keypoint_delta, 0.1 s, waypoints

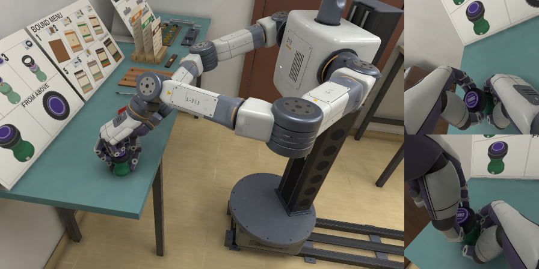R -188 585 558, 2 67 -74, -100 1 -2, 24, tips 14 20 124, 17 73 126, 6 45 63, -10 43 56, -22 42 51. L -187 529 552, 1 100 -1, 93 0 36, 45, tips 15 -16 124, 23 -76 125, 6 -77 125, -10 -40 59, -21 -40 54. Base. Camera 599, 4 63 78, 100 -7 0

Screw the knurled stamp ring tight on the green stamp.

R501500499484503501513502502t502536487i503462485m500500500r500499500l501499500 L499500499488500468509500535t500488499i499506499m500507498r500499498l500500498 B500500500
